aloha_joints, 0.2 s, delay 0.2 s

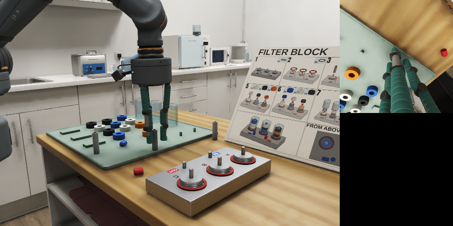R joints -53 92 36 92 -16 60 -44, 471 -126 48, 1 -1 -100, -17 -98 1, 30. Torso joints 718. Base. Camera 40 -687 267, 64 74 -22, 75 -66 -2
[-0.929, 1.598, 0.623, 1.606, -0.286, 1.056, -0.776, 0.23, 0.718, 0.000, 0.000, 0.000]

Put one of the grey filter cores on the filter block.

[-0.928, 1.595, 0.623, 1.605, -0.287, 1.057, -0.774, 0.08, 0.718, 0.000, 0.000, 0.000]
